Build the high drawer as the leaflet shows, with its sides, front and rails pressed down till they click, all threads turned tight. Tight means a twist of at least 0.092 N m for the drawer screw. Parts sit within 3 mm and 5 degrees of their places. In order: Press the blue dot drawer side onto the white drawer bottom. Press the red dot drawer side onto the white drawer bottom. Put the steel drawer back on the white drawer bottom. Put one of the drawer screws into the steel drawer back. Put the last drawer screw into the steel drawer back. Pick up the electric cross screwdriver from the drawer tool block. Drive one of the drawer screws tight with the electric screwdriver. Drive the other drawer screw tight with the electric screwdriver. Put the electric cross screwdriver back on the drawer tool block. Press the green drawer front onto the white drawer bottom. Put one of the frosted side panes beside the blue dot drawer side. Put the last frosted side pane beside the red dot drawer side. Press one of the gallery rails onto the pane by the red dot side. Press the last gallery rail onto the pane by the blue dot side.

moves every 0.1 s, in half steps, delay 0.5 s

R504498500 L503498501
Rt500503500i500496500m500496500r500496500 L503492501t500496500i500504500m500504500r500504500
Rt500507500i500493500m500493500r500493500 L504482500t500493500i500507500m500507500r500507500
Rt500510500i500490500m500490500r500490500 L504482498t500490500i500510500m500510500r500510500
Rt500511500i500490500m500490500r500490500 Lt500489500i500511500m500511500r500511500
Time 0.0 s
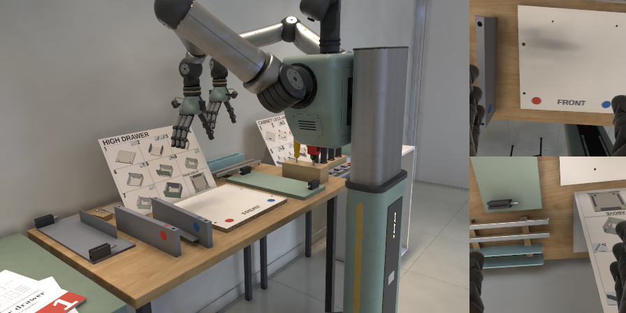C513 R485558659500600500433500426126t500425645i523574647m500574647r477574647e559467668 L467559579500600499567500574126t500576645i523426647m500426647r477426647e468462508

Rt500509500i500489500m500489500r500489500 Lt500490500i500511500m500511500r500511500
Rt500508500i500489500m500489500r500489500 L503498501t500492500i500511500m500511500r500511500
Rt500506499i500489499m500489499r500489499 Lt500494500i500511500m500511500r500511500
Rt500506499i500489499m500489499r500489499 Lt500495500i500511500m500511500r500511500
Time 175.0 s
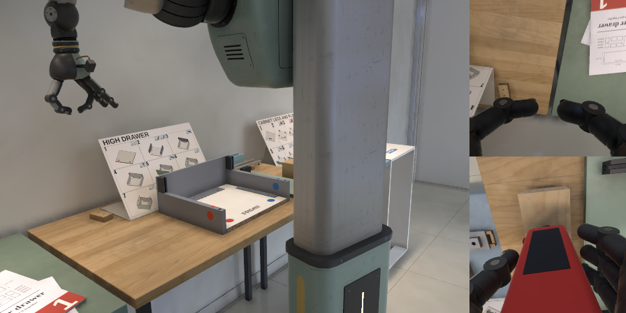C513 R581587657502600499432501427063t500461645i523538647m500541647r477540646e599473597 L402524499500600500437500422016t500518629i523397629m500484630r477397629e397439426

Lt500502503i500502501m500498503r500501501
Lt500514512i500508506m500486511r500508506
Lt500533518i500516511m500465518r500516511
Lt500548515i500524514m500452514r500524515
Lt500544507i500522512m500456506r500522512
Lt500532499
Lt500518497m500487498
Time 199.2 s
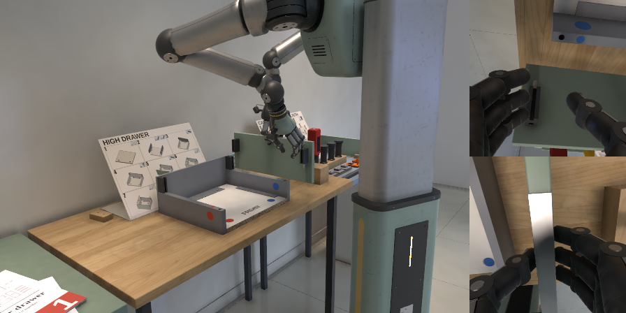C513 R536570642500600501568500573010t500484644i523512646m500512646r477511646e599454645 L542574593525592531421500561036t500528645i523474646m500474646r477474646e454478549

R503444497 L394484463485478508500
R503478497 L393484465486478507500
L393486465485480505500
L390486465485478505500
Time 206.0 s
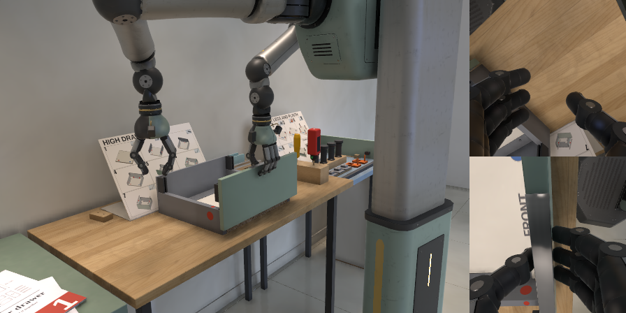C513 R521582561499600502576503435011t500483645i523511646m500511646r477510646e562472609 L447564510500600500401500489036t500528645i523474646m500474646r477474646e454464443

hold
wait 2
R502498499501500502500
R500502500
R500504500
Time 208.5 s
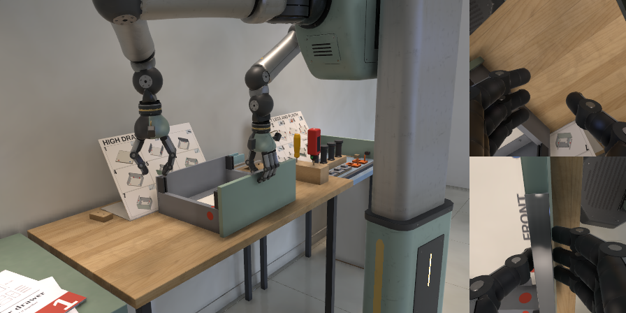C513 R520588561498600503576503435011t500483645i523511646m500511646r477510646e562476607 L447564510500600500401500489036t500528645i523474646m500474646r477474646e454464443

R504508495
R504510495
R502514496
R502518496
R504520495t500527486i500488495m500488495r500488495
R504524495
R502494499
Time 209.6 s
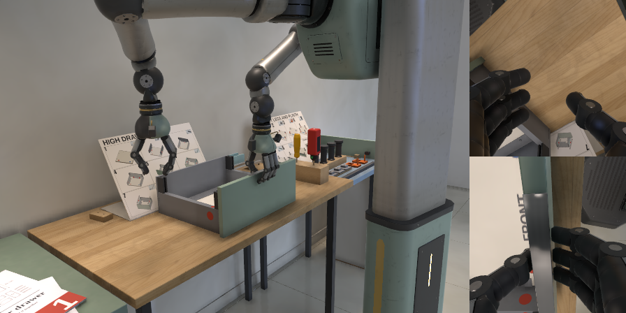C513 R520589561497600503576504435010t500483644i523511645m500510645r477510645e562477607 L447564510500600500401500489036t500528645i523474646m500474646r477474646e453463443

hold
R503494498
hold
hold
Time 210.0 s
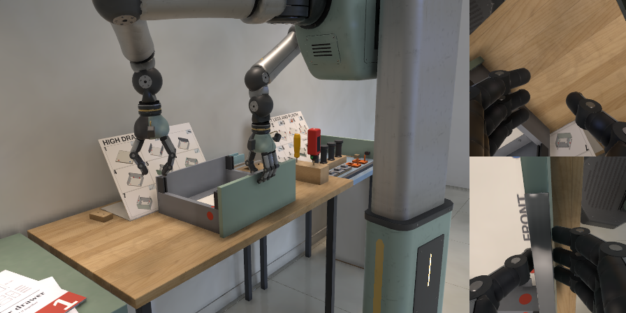C513 R520588561498600503576504435010t500483644i523511646m500511646r477511645e562477607 L447564510500600500401500489036t500528645i523474646m500474646r477474646e454464442

hold
R504494499
hold
hold
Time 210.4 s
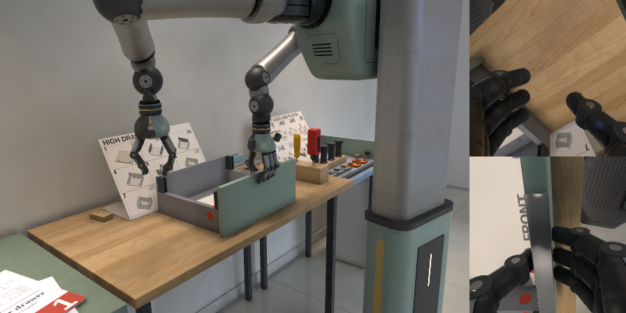C513 R520588561498600503576503435010t500483644i523511646m500511646r477511645e562477607 L447564510500600500401500489036t500528645i523474646m500474646r477474646e454464442

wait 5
R504498499t500522490i500489496m500489496r500489496
Rt500509497i500496499m500496499r500496499
Rt500499500i500501500m500501500r500501500
hold
Ri500501500m500501500r500501500
Rt500500499i500501500m500501500r500501500
Rt500498499i500503500m500503500r500503500
Rt500494499i500508500m500508500r500509500
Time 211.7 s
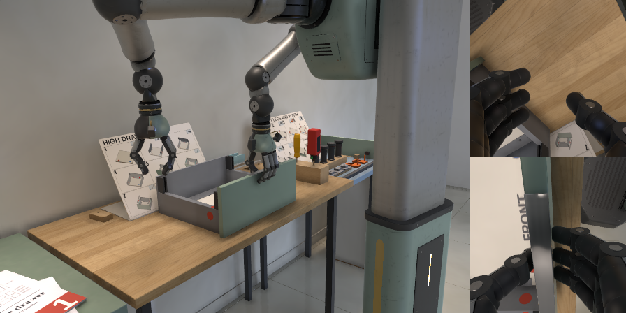C513 R520588561498600503576504435012t500482645i523512646m500511646r477511646e562477607 L447564510500600500401500489036t500528645i523474646m500474646r477474646e454464443

Rt500491500i500510501m500510501r500510501
Rt500493501r500509501
Rt500497501
Rt500501500m500503500
hold
Ri500501500r500501500
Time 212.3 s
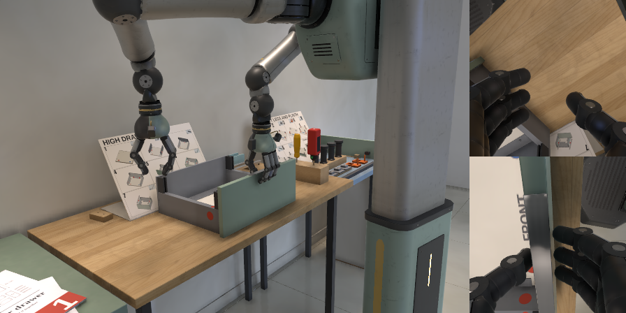C513 R521588561498600503576504435021t500478644i523517646m500516646r477516646e562477607 L447564510500600500401500489036t500528645i523474646m500474646r477474646e454464443

Rt500501500
hold
hold
hold
hold
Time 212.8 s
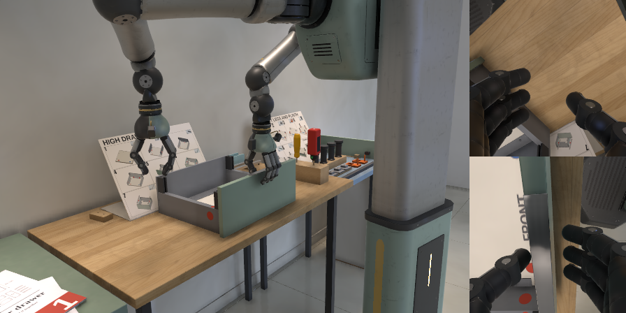C513 R520588561498600503576504435032t500475645i523524647m500524647r477524647e562477607 L447564510500600500401500489036t500528645i523474646m500474646r477474646e454464443

hold
R503500500
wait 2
R503498500
hold
R503494500t500501500i500498500m500498500r500499500
R503470498t500504500i500494500m500495500r500495500
R502440496
R502424496t500504500i500494500m500495500r500495500
R503422498t500504500i500495500m500495500r500495500
R504448499t500504500m500496500r500496500
Rt500504500m500497500
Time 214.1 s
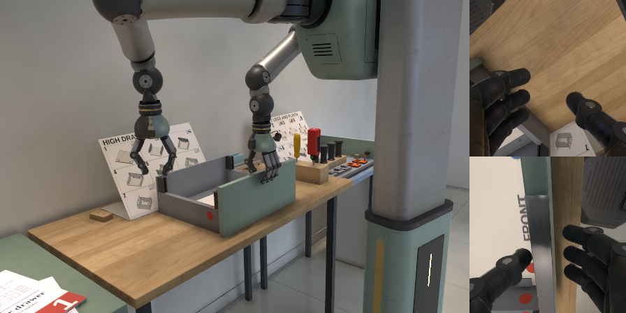C513 R520586561498600503576504435030t500475645i523522647m500522647r477523647e562475608 L447564510500600500401500489036t500528645i523474646m500474646r477474646e454464443

R503498500t500502499i500498499
Rt500506498i500496499m500496499r500496499
Rt500502500i500500499m500499500r500499500
Rt500502500i500499500m500498500r500499500 B505496507
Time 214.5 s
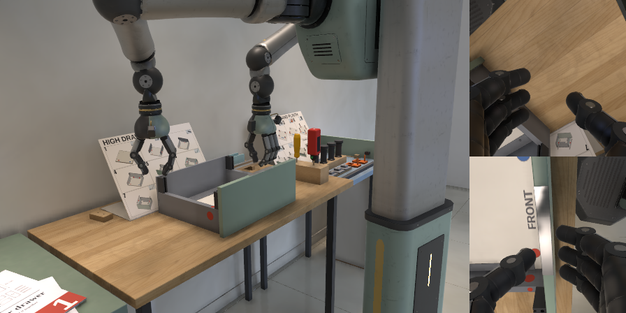C513 R520571561497600503576504435020t500480645i523516647m500517647r477517647e563466610 L447564509500600500401500489036t500528645i523474646m500474646r477474646e454464443

Rt500498501i500502500m500501500r500501500 B514488519
Rt500499501 B524480534
Rr500501500 B533473545
B541467554
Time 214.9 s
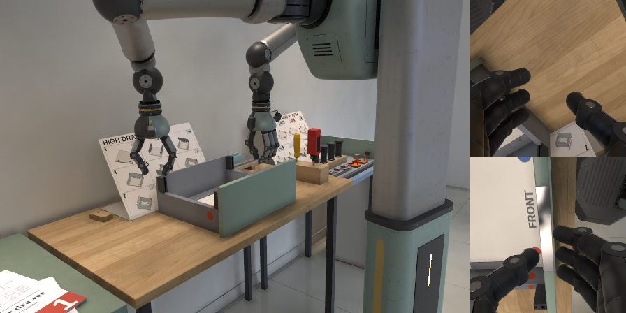C513 R520571561498600503576504435012t500484644i523513646m500514646r477514646e563466610 L447564510500600500401500489036t500528645i523474646m500474646r477474646e454464443

B547463562
B548463564
B548463564
B544466560
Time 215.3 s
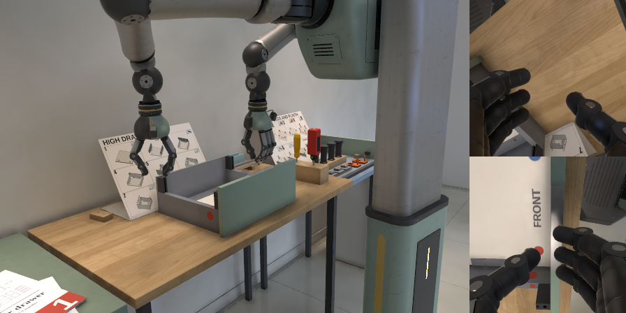C513 R516571566497600503582504443014t500483645i523515646m500514646r477515646e554466620 L448564508500600500402500480036t500528645i523474646m500474646r477474646e460463443

B538471552
B530476541
B520483528
B510491515
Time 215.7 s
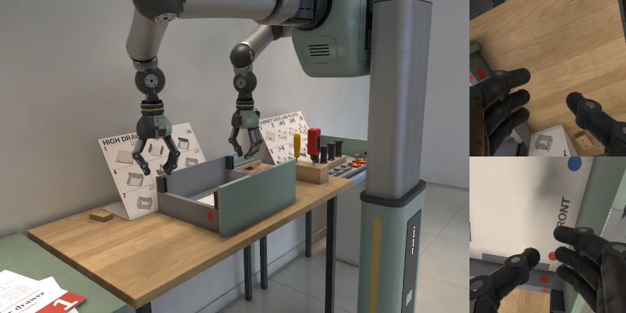C513 R505571578497600502591504459014t500483645i523515646m500515646r477515646e531466637 L449564508500600500408500462036t500528645i523474646m500474646r477474646e474464446

hold
hold
hold
hold
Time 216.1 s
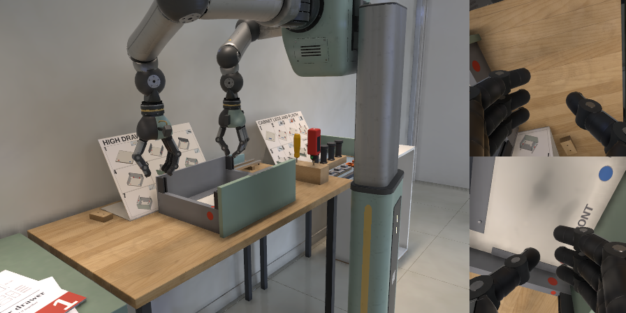C513 R496571584497600502596503472014t500483645i523515646m500515646r477515646e515466645 L449564507500600500413500450036t500528645i523474646m500474646r477474646e483464448

hold
hold
hold
hold
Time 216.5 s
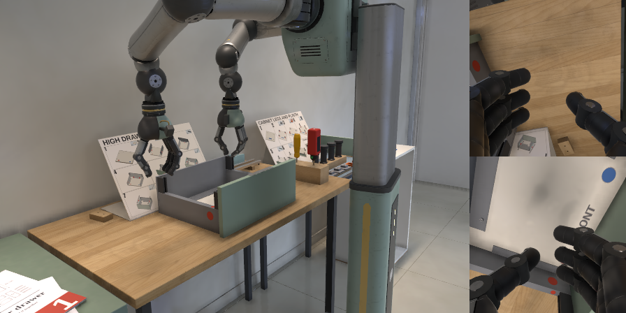C513 R496571582497600502596504472014t500483645i523515646m500515646r477515646e514466645 L450564506500600500414500449036t500528645i523474646m500474646r477474646e483464448

hold
R499508551500506500500
R496518608500512498500
R495522632497512497500
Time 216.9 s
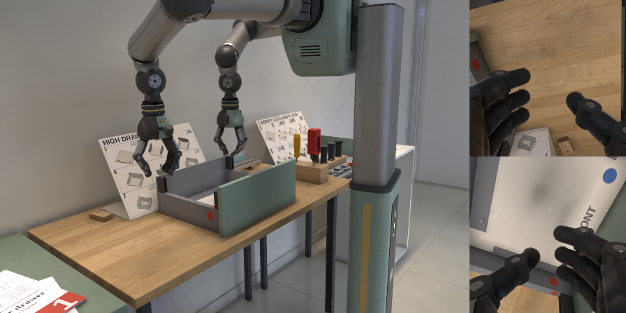C513 R496571584497600502596503472014t500483645i523515646m500515646r477515646e514466646 L449564507500600500414500449036t500528645i523474646m500474646r477474646e483464448

R495522632497512497500
R495520624498514498500
R494520620500514498500e550498569
R494520618500512498500e548496559
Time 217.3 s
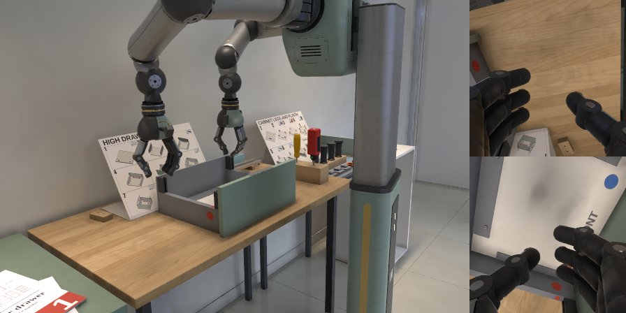C513 R495573594497600502595503468014t500483645i523515646m500515646r477515646e518467655 L450564506500600500414500449036t500528645i523474646m500474646r477474646e483464448

R493520623500512498500e549498554
R493520623498514498500e546504547
R494520628498514498500e544500541
R495520624498512498500
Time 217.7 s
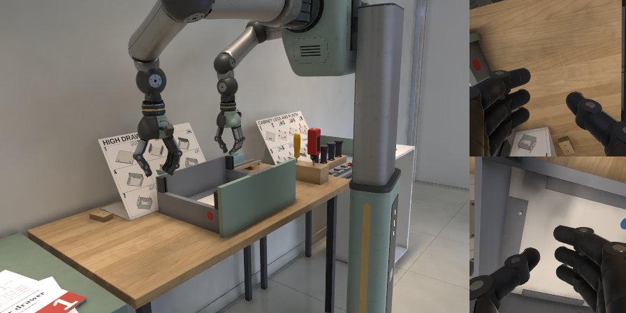C513 R494578622500600500591500459014t500483645i523515646m500515646r477515646e529467673 L450564507500600500414500449036t500528645i523474646m500474646r477474646e483463448

R494520626500514498500
R495522622500514498500
R493520625500514498500
R495522622498512498500
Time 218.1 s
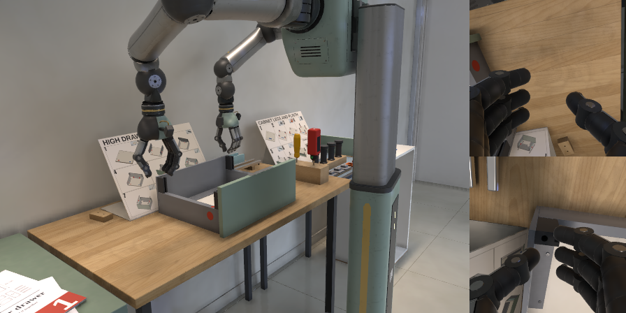C513 R492583649502600499587498450014t500483645i523515646m500515646r477515646e540467684 L450564507500600500414500449036t500528645i523474646m500474646r477474646e483464448

R493520621498512498500
R496520618500512498500e489538486
R496516601500510498500
R499510566500508500500
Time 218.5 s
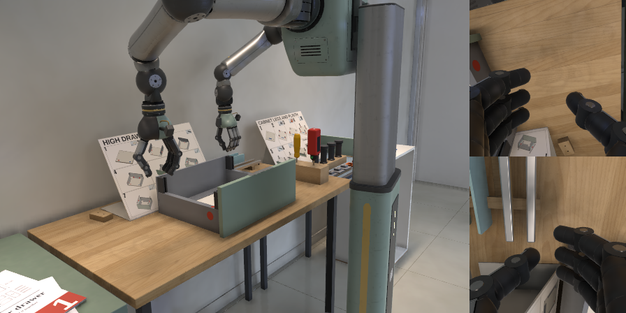C513 R490588676504600498581496441014t500483645i523515646m500515646r477515646e546469689 L450564507500600500414500449036t500528645i523474646m500474646r477474646e483463448

R499504533
R503500512
hold
hold
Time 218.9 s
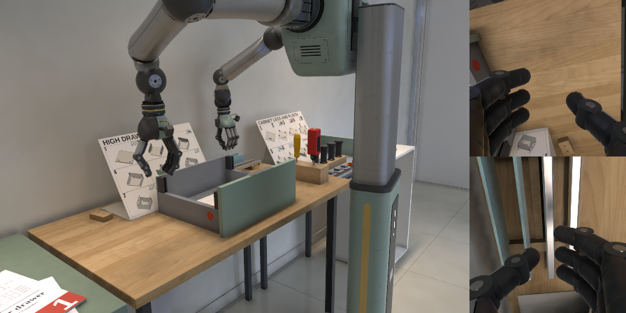C513 R489592701506600495576493435014t500483645i523515646m500515646r477515646e544476686 L450564507500600500414500449036t500528645i523474646m500474646r477474646e483464448

hold
R500528502
R499554504500500498500
R500556502e469568445
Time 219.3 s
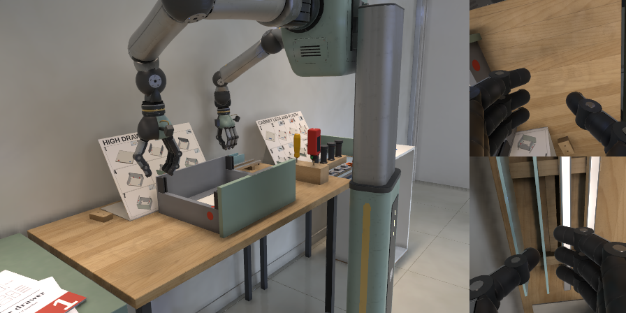C513 R489593706505600496575493434014t500483645i523515646m500515646r477515646e543478685 L450564507500600500414500449036t500528645i523474646m500474646r477474646e483464448

R500544500e479560453
R506540499e482552455
R506536499e481548453
R504520499
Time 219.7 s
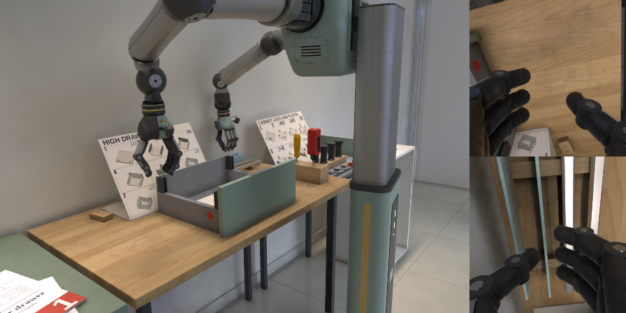C513 R489599706506600495575493434014t500483645i523515646m500515646r477515646e540483681 L450564507500600500414500449036t500528645i523474646m500474646r477474646e483464448

hold
hold
hold
hold
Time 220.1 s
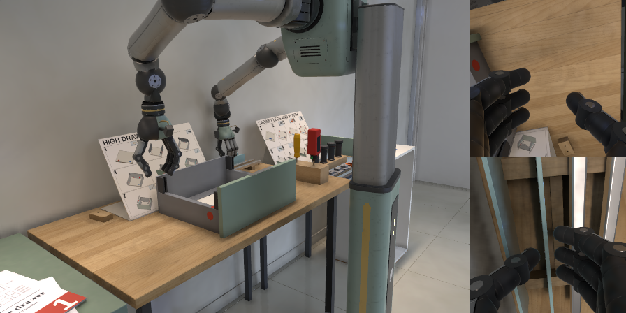C513 R488608706506600495575492434014t500483645i523515646m500515646r477515646e536494672 L450564507500600500414500449036t500528645i523474646m500474646r477474646e483464448

hold
R506496499
hold
R506496499
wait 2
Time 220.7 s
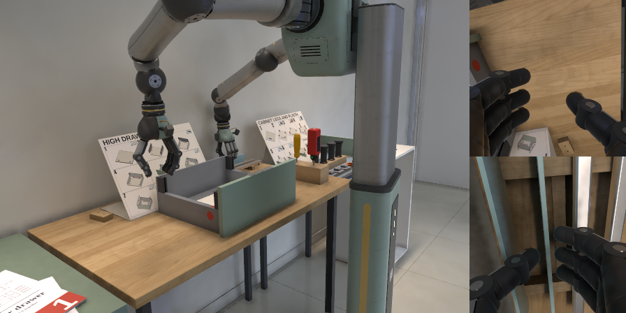C513 R488609706506600496575493434014t500483645i523515646m500515646r477515646e536496670 L450564507500600500414500449036t500528645i523474646m500474646r477474646e483464448

Rt500502500i500499500m500499500r500499500
Rt500505500i500496500m500496500r500496500
hold
Rt500505500i500496500m500495500r500496500
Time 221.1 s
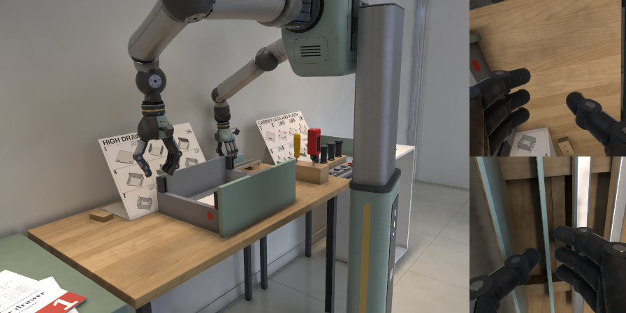C513 R488609706506600496575493434014t500483645i523515646m500515646r477515646e536495671 L450564507500600500414500449036t500528645i523474646m500474646r477474646e483464448

Rt500505500i500496500m500495500r500496500
Rt500505500i500496500m500495500r500496500
Rt500505500i500496500m500495500r500496500
Rt500499500i500496500m500500499r500495500
Rt500502499i500499500m500499499r500499500
Rt500507497i500498499m500497498r500498499
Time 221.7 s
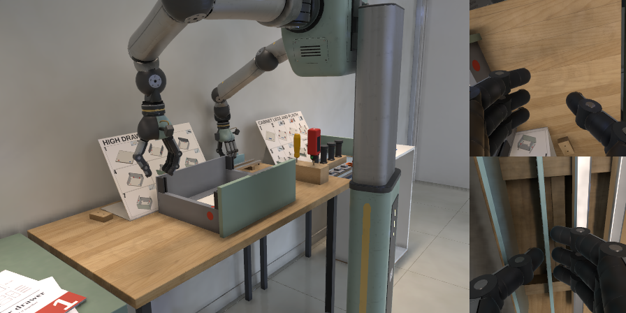C513 R488609706506600496575493434005t500488645i523511646m500511646r477511646e536495671 L450564507500600500414500449036t500528645i523474646m500474646r477474646e483464448

Rt500513494i500497498m500494498r500497498
Rt500514493i500495497m500493497r500495497
Rt500513494i500494497m500492497r500494497
hold
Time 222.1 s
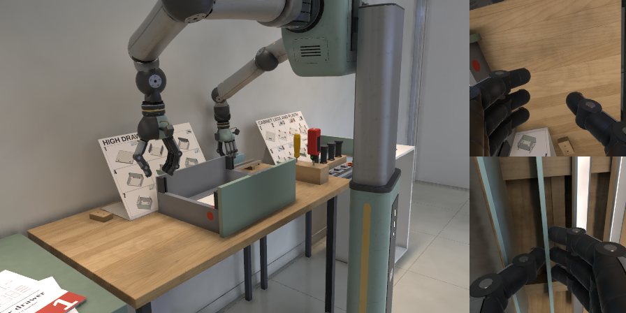C513 R488609706506600496575493434002t500489646i523508647m500508647r477508647e536495671 L450564507500600500414500449036t500528645i523474646m500474646r477474646e483464448

hold
R506452499
R506402499
R504374501
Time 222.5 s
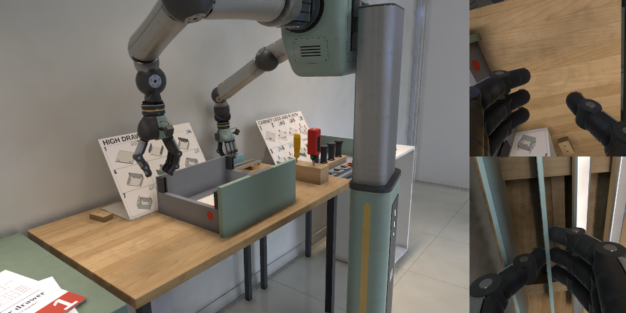C513 R488609706506600496575493434000t500491645i523508646m500508646r477508646e536495671 L450564507500600500414500449036t500528645i523474646m500474646r477474646e483464448

R507378494498498500500
R510394481498488500500
R516416463498474498500e524432525
R525446439500452498500
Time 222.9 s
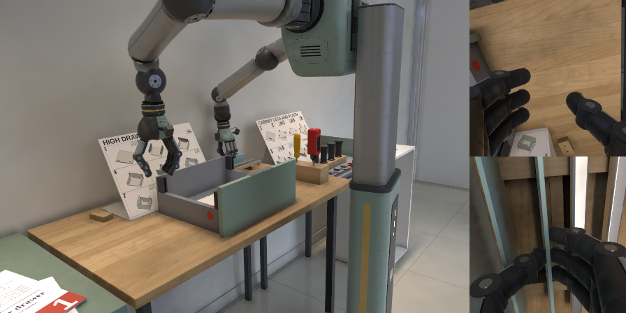C513 R488603706506600496574493434000t500491645i523508646m500508646r477508646e541486680 L449564507500600500414500449036t500528645i523474646m500474646r477474646e483464448

R531472419500436498500
R538488405500426498500
R540494403500422498500
R539498399500422498500
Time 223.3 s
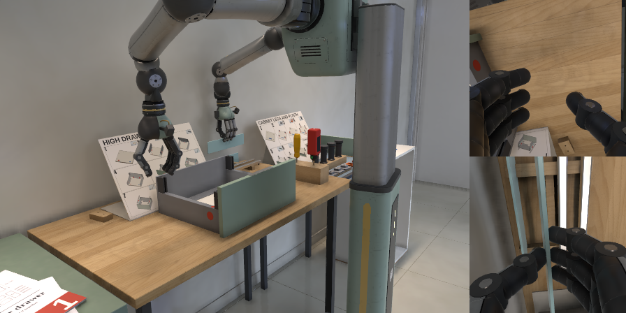C513 R489579704505600496579493439000t500491645i523508646m500508646r477508646e549468691 L450564507500600500414500449036t500528645i523474646m500474646r477474646e483464448

R538498397500422498500
R540498395500420498500
R542498394500422498500
R542498394500432498500e461486474
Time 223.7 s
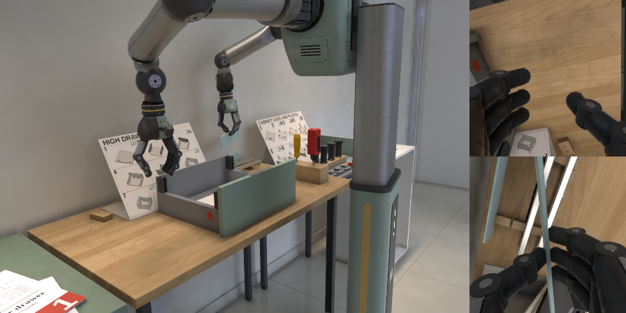C513 R496574685508600499598492483000t500491645i523508646m500508646r477508646e553461693 L450564507500600500414500449036t500528645i523474646m500474646r477474646e483463448

R543498392500444498500
R543498392500462500500
R543498390498480500500
R542498394498490498500
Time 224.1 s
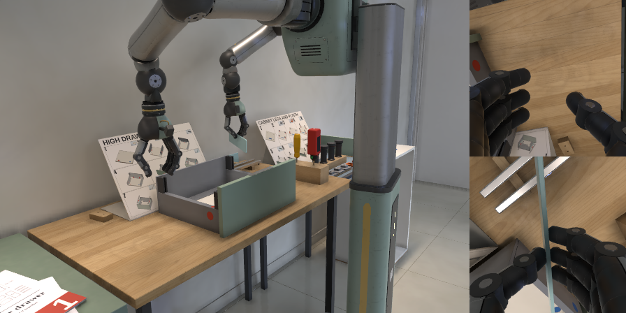C513 R504574663508600504590491542000t500491645i523508646m500508646r477508646e549459691 L450564507500600500414500449036t500528645i523474646m500474646r477474646e483463448

R538498403
R529498430500498500500
R515498466
R509498488
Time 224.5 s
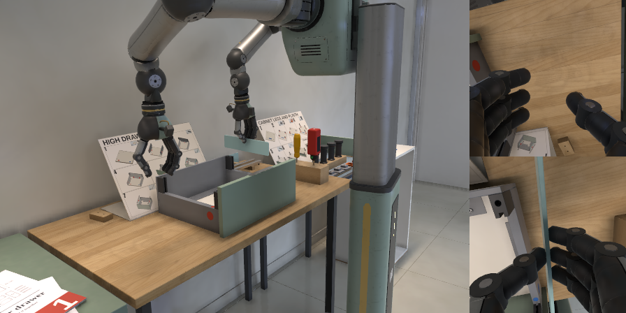C513 R512573639506600507569490572000t500491645i523508646m500508646r477508646e538459683 L450564507500600500414500449036t500528645i523474646m500474646r477474646e483463448

hold
hold
hold
hold
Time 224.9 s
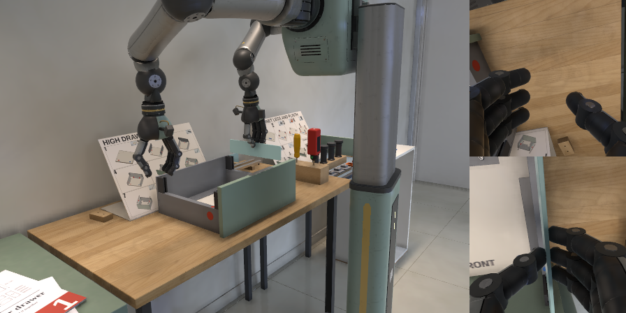C513 R518573621506600507566490575000t500491645i523508646m500508646r477508646e530462675 L450564507500600500414500449036t500528645i523474646m500474646r477474646e483463448

hold
hold
R502500502
R501502504
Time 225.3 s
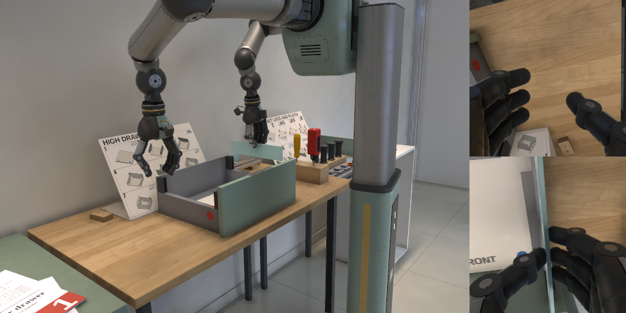C513 R519573620506600507566490574000t500491645i523508646m500508646r477508646e530462675 L450564507500600500414500449036t500528645i523474646m500474646r477474646e483463448

hold
hold
hold
R503512503502498498500t500514494i500492497m500490496r500492497
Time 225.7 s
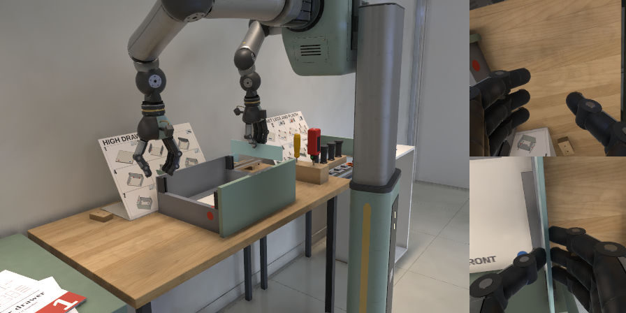C513 R519573620506600507566490574000t500491645i523508646m500508646r477508646e530462675 L450564507500600500414500449036t500528645i523474646m500474646r477474646e483463448

R504524507501498496500t500522488i500488495m500485494r500488495
R503518505t500525486i500486494m500484493r500486494
Rt500525485m500484492
hold
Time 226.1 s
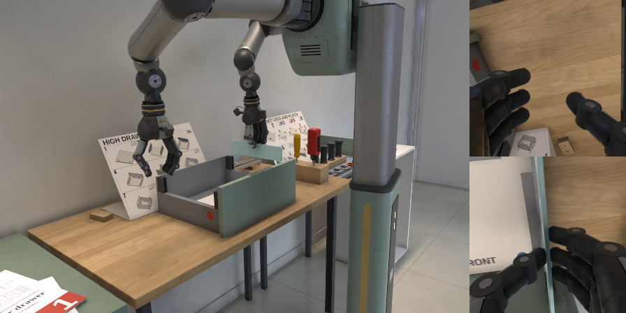C513 R519573620506600507566490574000t500491645i523508646m500508646r477508646e530462675 L450564507500600500414500449036t500528645i523474646m500474646r477474646e483463448

hold
hold
hold
hold
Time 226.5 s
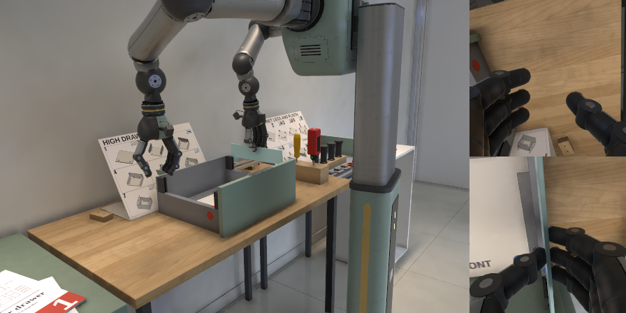C513 R519577621509599508565489575000t500492644i523507646m500507646r477507646e530465674 L450564507500600500414500449036t500528645i523474646m500474646r477474646e483463448

R502502502
R502504502
R502504502
R502504500
R502504500
R502504502
R502506502
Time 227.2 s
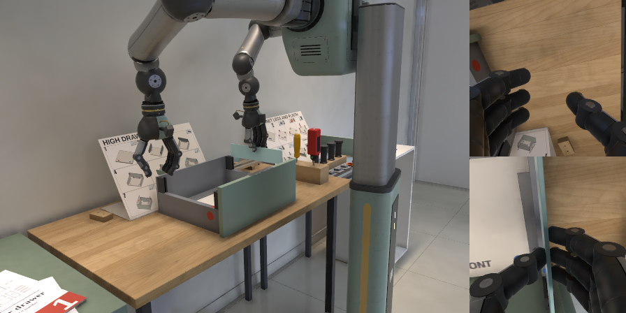C513 R519577621508599508565489575000t500492644i523507646m500507646r477507646e530465674 L450564507500600500414500449036t500528645i523474646m500474646r477474646e483463448

R504506501
R504506501
R502508500
R502510500
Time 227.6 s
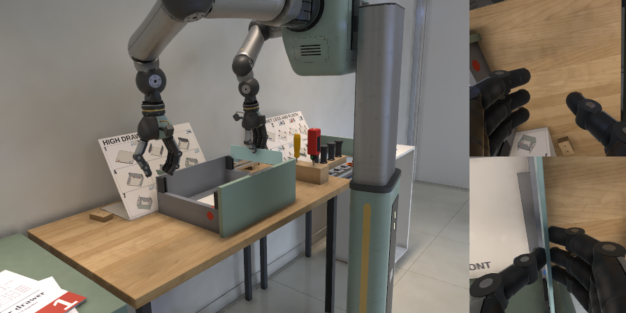C513 R519578621508599508565489575000t500492644i523507646m500507646r477507646e530466674 L450564507500600500414500449036t500528645i523474646m500474646r477474646e483463448

R504510501
R504508501e494500491
R502508502e494500491
R502508500500500502500e497504497
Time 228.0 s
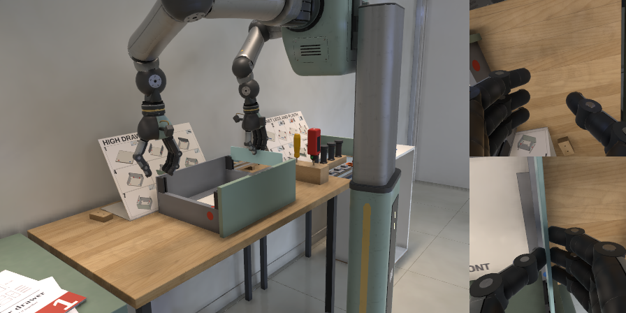C513 R519580621508599508565489575000t500492644i523507646m500507646r477507646e530467674 L450564507500600500414500449036t500528645i523474646m500474646r477474646e483463448

R504508501e500508498
R504510501e500510498
R502510502
R502508500
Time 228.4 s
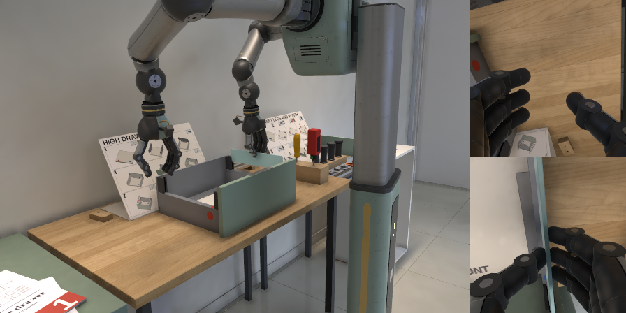C513 R519583621508599508565489575000t500492644i523507646m500507646r477507646e529468673 L450564507500600500414500449036t500528645i523474646m500474646r477474646e483464448

R502508500
R502508502
R502508502
R504510499
